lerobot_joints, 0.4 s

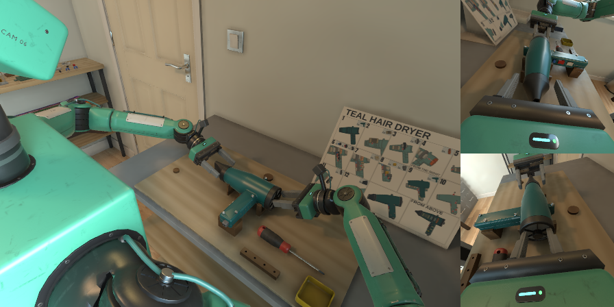R joints 52 53 -59 97 122 -59 111, 584 -164 78, -1 88 -48, 100 1 0, 40. L joints 67 48 -84 98 142 -38 101, 581 64 82, 1 -94 -35, -100 -1 1, 77. Torso joints 571. Base. Camera 39 -394 651, 64 51 -58, 63 -77 2
{"right_j1.pos": 51.8, "right_j2.pos": 52.6, "right_j3.pos": -59.3, "right_j4.pos": 96.7, "right_j5.pos": 122.5, "right_j6.pos": -58.8, "right_j7.pos": 111.3, "right_grip.pos": 37, "left_j1.pos": 66.8, "left_j2.pos": 47.5, "left_j3.pos": -84.4, "left_j4.pos": 98.1, "left_j5.pos": 141.8, "left_j6.pos": -38.4, "left_j7.pos": 101.1, "left_grip.pos": 70, "t1.pos": 571.4, "forward.pos": 0.0, "left.pos": 0.0, "turn_left.pos": 0.0}

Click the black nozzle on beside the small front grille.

{"right_j1.pos": 56.0, "right_j2.pos": 56.5, "right_j3.pos": -59.0, "right_j4.pos": 99.5, "right_j5.pos": 121.4, "right_j6.pos": -62.7, "right_j7.pos": 115.8, "right_grip.pos": 37, "left_j1.pos": 76.7, "left_j2.pos": 51.1, "left_j3.pos": -90.1, "left_j4.pos": 102.1, "left_j5.pos": 137.4, "left_j6.pos": -40.4, "left_j7.pos": 110.0, "left_grip.pos": 70, "t1.pos": 573.1, "forward.pos": -0.1, "left.pos": 0.1, "turn_left.pos": 0.0}
